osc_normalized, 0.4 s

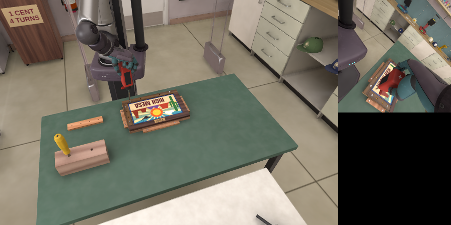R 317 121 1075, 0 0 -100, -40 92 0, 35, tips 12 21 124, 24 71 125, 7 72 126, -10 43 56, -22 42 51. Base. Camera 1136 291 1675, -69 1 -73, 2 100 0

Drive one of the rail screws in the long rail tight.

[-0.051, -0.012, -0.003, 0.000, 0.000, 0.000, 0.58, 0.000, 0.000, 0.000, 0.000, 0.000, 0.000, 0.000, 0.000, 0.000, 0.000, 0.000, 0.000, 0.000, 0.000, 0.000, 0.000, 0.000, 0.000]
